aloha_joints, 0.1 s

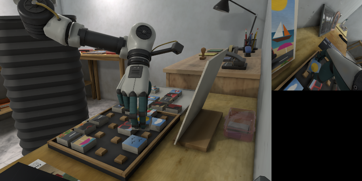R joints -1 40 69 8 -86 114, 261 -635 77, 0 0 -100, -52 -85 0, 40, tips 15 19 124, 24 74 125, 7 74 125, -10 43 56, -22 42 51. Torso joints 450. Base. Camera 120 -1061 292, 28 91 -29, 95 -31 -5
[-0.025, 0.705, 1.212, 0.131, -1.507, 1.991, 0.42, 0.015, 0.019, 0.124, 0.024, 0.074, 0.125, 0.007, 0.074, 0.125, -0.010, 0.043, 0.056, -0.022, 0.042, 0.051, 0.450, 0.000, 0.000, 0.000]

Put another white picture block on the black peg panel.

[-0.039, 0.770, 1.093, 0.253, -1.491, 2.105, 0.26, 0.018, 0.050, 0.115, 0.022, 0.058, 0.121, 0.006, 0.059, 0.120, -0.010, 0.044, 0.055, -0.022, 0.042, 0.051, 0.451, 0.000, 0.000, 0.000]
